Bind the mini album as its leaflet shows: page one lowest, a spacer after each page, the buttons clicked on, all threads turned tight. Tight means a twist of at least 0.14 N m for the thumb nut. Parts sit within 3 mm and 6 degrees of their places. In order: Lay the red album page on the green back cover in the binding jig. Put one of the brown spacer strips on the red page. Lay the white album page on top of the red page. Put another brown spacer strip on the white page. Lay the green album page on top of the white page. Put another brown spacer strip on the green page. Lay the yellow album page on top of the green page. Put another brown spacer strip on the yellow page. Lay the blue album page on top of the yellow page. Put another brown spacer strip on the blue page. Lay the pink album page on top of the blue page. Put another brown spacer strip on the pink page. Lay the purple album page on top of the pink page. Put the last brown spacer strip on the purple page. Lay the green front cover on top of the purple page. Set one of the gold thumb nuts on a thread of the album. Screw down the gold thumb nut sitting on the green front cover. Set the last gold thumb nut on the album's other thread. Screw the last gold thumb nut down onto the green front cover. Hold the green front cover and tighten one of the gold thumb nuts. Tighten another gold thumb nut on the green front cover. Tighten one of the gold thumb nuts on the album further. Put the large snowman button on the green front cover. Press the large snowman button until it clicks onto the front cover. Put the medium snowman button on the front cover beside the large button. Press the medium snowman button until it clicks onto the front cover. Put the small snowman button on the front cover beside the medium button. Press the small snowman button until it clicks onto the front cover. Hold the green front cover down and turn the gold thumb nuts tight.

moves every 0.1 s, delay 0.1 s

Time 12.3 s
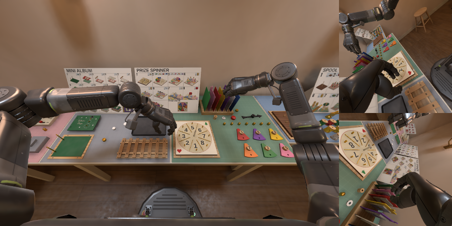C548 R578599371497587550400496501007t515536625i523558625m506558625r490540566l478539559e610588280 L492609319500600500400500500027t515474625i524432625m506432625r490460566l479461559e393554300 E500547

R492509544 L498550499
R493514532 L498548500e504523500
R496510516 L499547498e505522500
R499502503501500499500 L499543496e505522499
L499526497
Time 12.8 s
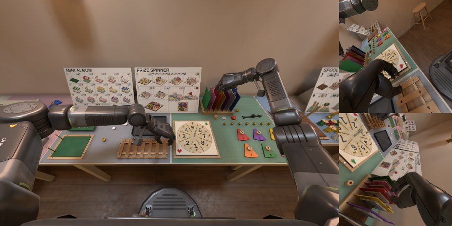C548 R576604388497587550400496500007t515536625i523558625m506558625r490540566l478539559e599583294 L492635318500600499400500500027t515474625i524432625m506432625r490460566l479461559e395566300 E500547

L499509499
hold
hold
hold
hold
R499503500 L500505498
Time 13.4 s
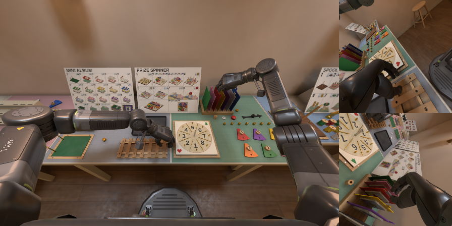C548 R576604388497587550400496500007t515536625i523558625m506558625r490540566l478539559e599583294 L491640318500600500400500500027t515474625i524432625m506432625r490460566l479461559e396570300 E500547

R500508500 L500512499501499500500
R500511500 L500512499
R499510500 L499508499
R499509500 L499507499
R499508499 L499506499
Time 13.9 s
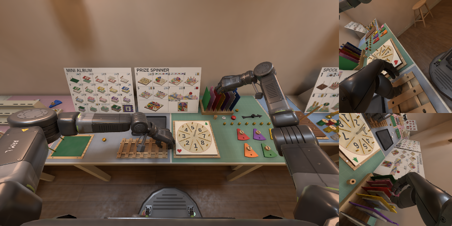C548 R576609388497587550400496500007t515536625i523558625m506558625r490540566l478539559e598585294 L491645318500600500400500499027t515474625i524432625m506432625r490460566l479461559e397573299 E500547

R499507499 L500503499
R499506499
R499506499
R498506499
hold
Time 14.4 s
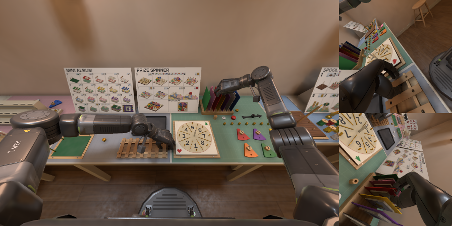C548 R576613389497587550400496500007t515536625i523558625m506558625r490540566l478539559e597587293 L492647318500600500400500499027t515474625i524432625m506432625r490460566l479461559e397573299 E500547

R499500499
hold
hold
Rt500506500i500496500m500495500 Lt500495500i500505500m500505500
hold
Rt500506500i500496500m500495500 Lt500495500i500505500m500505500
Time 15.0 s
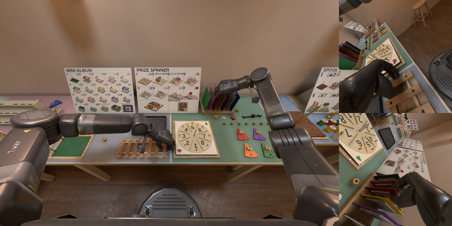C548 R576614389497587550400496500001t515539625i523555625m506555626r490540566l478539559e597587293 L492647318500600501400500499021t515471625i524435625m506436625r490460566l479461559e397573299 E500547

Rt500501499i500496500m500500499 Lt500498499i500501499m500501499
Rt501506498i500499500m500498499 Lt500493498i499504499m500503499r500500499l500500499
Rt501512495i499497498m500495497r500500498l501500498 Lt500499500i500501500m500501500r500501500l500501500
Rt502518494i499494497m499492497r500500497 Lt500494498i499504499m500504499r500500499l500500499
Rt502517494i498493497m499492496r500500497l501501497 Lt501488497i499506499m500506498r500500497l500500497
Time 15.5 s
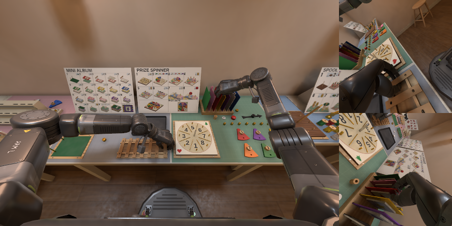C548 R576614389497587550400496500000t515541624i524554625m507554625r490540564l479539558e597587293 L492647318500600500400500499016t515469624i524438625m506438625r490460566l479461559e397573299 E500547

Rr500500497 Lt501485495i499507498m500507497
Rr500500497l501500498 Lr500500497
Rr500500497l500500498 Li499508498m500507497r500500497l501499498
Rr500500497l500500498 Ll501499498
Lr500500497l501499498
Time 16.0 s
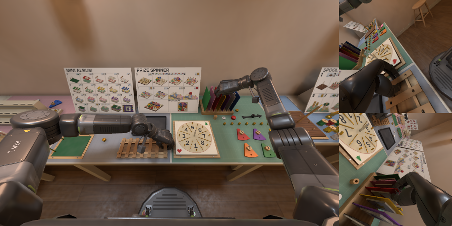C548 R576614389497587550400496500000t515541624i523554625m506554625r490540560l479540555e597587293 L492647318500600501400500499013t515467624i523439625m507439625r490460561l479460555e397573299 E500547

Rr500501497l500501498 Lr500500497l500500498
hold
Lt501487496m499507497r500499498l500500498
R499493499t501515494r499501499l500501498 L499493499
R499484499 L499483499
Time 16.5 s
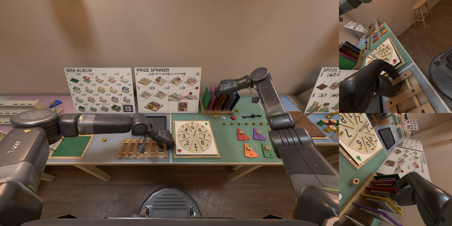C548 R575614389497587550400496500000t515541624i523554625m506554625r490541557l479541552e597587293 L492646318500600500400500499013t515467624i523439626m506439625r491459558l479460552e397573299 E500547

R500477499 L498475501t502488497i499506498r499499499l500499499
R500476498r500501499 L497473502500498500500
R499473492 L492471508500495500500m500506498e492482498
R499468482 L486469517500491500500t501489497m500505498r500499499e489480496
R500471468 L481468524500487500500t500490497i500505498e486481493
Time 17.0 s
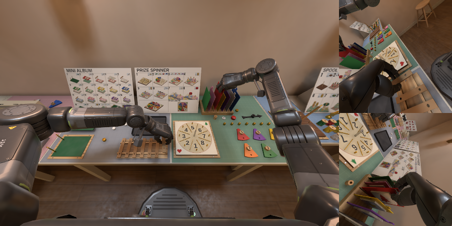C548 R576600385497586550400496500000t515542624i523554625m506554625r490542556l478542551e601584292 L488631322500600501400500491014t516467624i523439625m506439625r490458557l478459551e392565298 E500547

R499485455 L478469527500485500500t500491497m500504498r500498499e485483491
R499494448498502500500 L475467531500483500500t500492498i500504499
R497498447495504501500 L474469532500482500500i499504499
R493499456489510501500 L475470532500483500500t501489497i499505499
R489501468481519500500 L474470532500483500500i499505498m499505498
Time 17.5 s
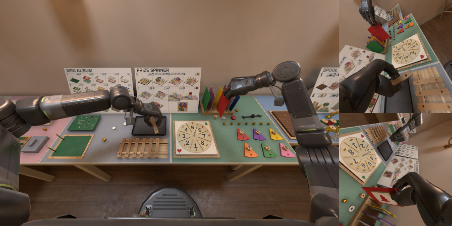C548 R575596362499589546400497505000t515542624i523554625m506554625r490542556l478542551e612589278 L477616338500600501407500464014t515468624i524439625m507439625r490457556l478459551e386557294 E500547

R486503480475526500500 L479475526500486500500i499506498
R485503491472528501500 L490488512i499505498
R485503498471529501500
R486503500471530500500
R487504500472530500500 Lt501488496i499506498m500506498
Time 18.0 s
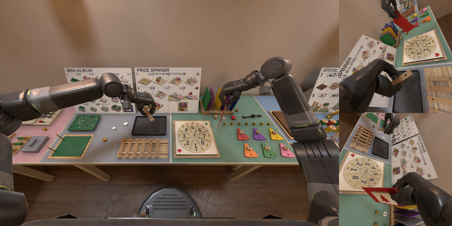C548 R568599353509599490418513555000t515542624i523555625m506554625r490542556l478542551e608585285 L470608346500600500413500450014t515468624i523439625m506439625r490457556l478459551e384553292 E500547

R487504499472530500500e487486521
R488505498472529500500e493480517 Lt501487496
R489505498472529500500e495478515 Li499507498
R489506499472530500500e493481514
R489507499472530499500e492486512
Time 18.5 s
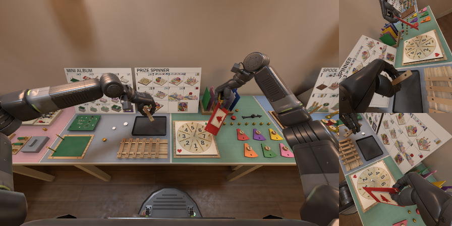C548 R561602351492582444451546574000t515542624i523555625m506554625r490542556l478542551e604578292 L470609346500600500413500450014t515467624i523439625m506439625r490457556l478459551e384553292 E500547

R489507497472529500500e493489510
R490507496472529500500e493494508
R490506496472530500500e494496505
R490508495472530500500e496500503
R490507494472529500500e498505500
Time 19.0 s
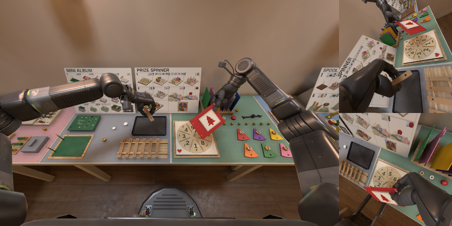C548 R553605349449541424492586551000t515542624i523555625m506554625r490542556l478542551e600573297 L470609346500600500413500450014t515467624i523439625m506439625r490457556l478459551e384553292 E500547

R490508493472529500500
R490507493472530500500
R490507492471530500500
R492505493478523500500
R496502496489511500500
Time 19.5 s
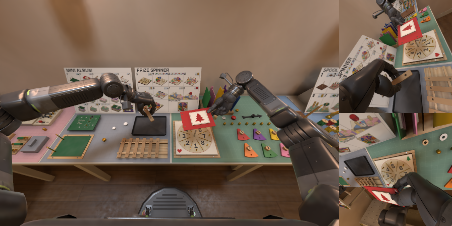C548 R547607346416509446507600506000t515542624i523555625m506554625r490542556l478542551e602579294 L470608346500600500413500450014t515467624i523439625m506439625r490457556l478459551e384553292 E500547

R499499499 Lt501488497i499506498
hold
hold
Lt501489497 B500502500
Lt501490497i500505499m500505498 B499506500
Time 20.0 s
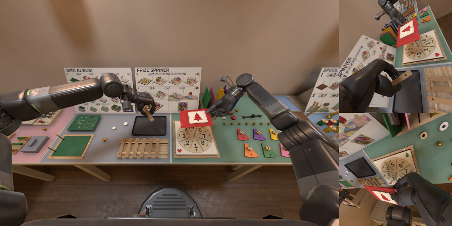C548 R546608346413506450507600500000t515541624i523555625m506554625r490542556l478542551e603580292 L470608346500600500413500450014t515468624i523439625m506439625r490457556l478459551e384553292 E500547

Lt501491498 B498513500
Li500504499m500504499 B498520500
Rt501514495i499492497r500501500 Lt501492498 B497527500
Lt501494498i499503499m499503499 B496533500
Lt501495499i499502500r500501501l500500501 B495539500
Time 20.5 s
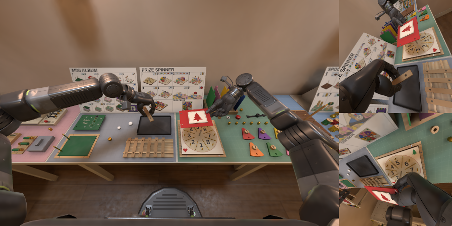C548 R546608346413506450507600500000t515541624i523554625m506554625r490543556l478542551e604580293 L470608346500600500413500450014t515468625i524439625m506439625r490457556l478459551e385553292 E500547

Lt501497499m500502499r500501503l500501502 B495544500
Li500502499r500501503l501501503 B494549500
Lr500501503l501501503 B493554500
Lt500497499i500501499m500501500r500501502 B493558500
Lt500493498i500502499m500502499 B493561500
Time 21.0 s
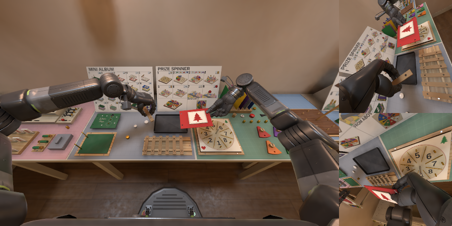C548 R546608346413506450507600500000t515541624i523554625m506554625r490543556l478542551e602580293 L470608346500600500413500450015t516469625i524439625m506439625r490458560l479460554e383553292 E500547

Lt500490497i499504499m500504498r500500499l500500499 B493565500
Lt501488497i499506499m499505498r500499498l500499498 B492567499
Lt501487496i499507498m499506497r500499497 B492567499
Lt501486496m499507498l500499498 B492568500
Lt501488497m500506498r500499498 B492569500
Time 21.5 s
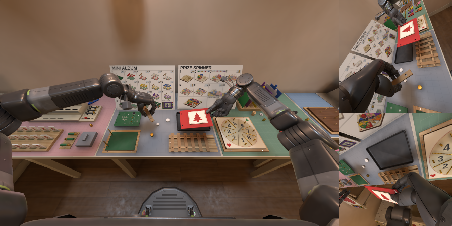C548 R547608346413506450507600500000t515541624i523554625m506554625r490543556l478542551e607580293 L470608346500600500413500450014t516467624i524439625m506439625r490458558l478459553e388553293 E500547

Li499506498 B492569500
Lt501489497i499505499m500505498 B492567500
Lt501491497i499504499m500504498l500500499 B492564500
Lt500493498i499503499m500503499 B492562500
Lt500495499l501500500 B493558500
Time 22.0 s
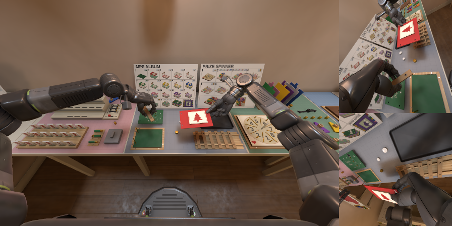C548 R547607346413506450507600500000t515541624i523554625m506554625r490543556l478542551e603580292 L470608346500600500413500450014t516468624i524439625m506439625r490457556l478459551e385553292 E500547

Li500503499m500502499r500501501l501500501 B494554500
Lm500503499l501500502 B494550500
B494546500
B495540500
Lt501495499i499501500m500502499r500500501l500501501 B496534500
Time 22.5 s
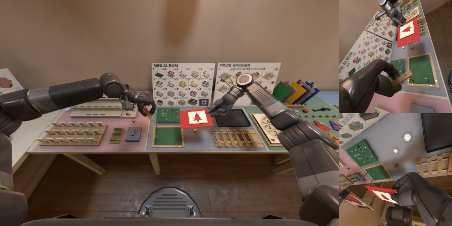C548 R547608346414506450507600500000t515541624i523554625m506554625r490543556l478542551e606580293 L470608346500600500413500450015t515469625i524439625m506439625r490458558l479459553e387553292 E500547

Lt501496499r500500502 B497528500
Lr500501502l500501502 B498521500
Lt500497499m500501499r500501502 B498514500
Lr500501502l500500502 B499507500
Lt500496499
